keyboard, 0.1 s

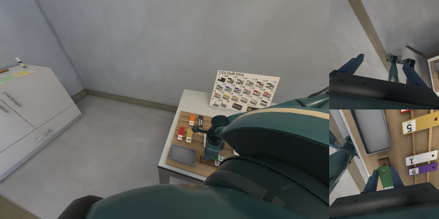R 208 520 264, 1 100 0, 32 0 95, 34. L -493 212 33, 0 100 0, 82 0 57, 110. Base. Head -35 41. Camera 611, 0 66 75, 100 0 0

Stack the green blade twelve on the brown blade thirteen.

R> f4 x4
